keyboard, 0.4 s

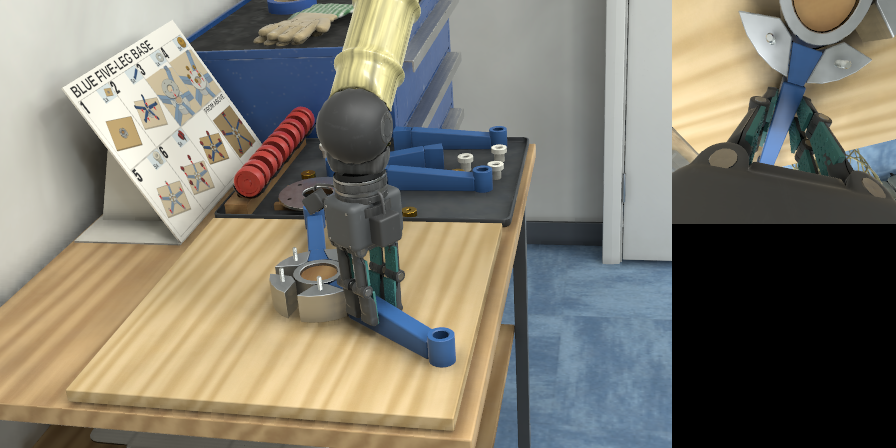R -14 600 1069, 1 100 0, 78 -1 63, 27. Base. Camera 657, -4 42 91, 99 10 0

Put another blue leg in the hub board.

> r6 z13
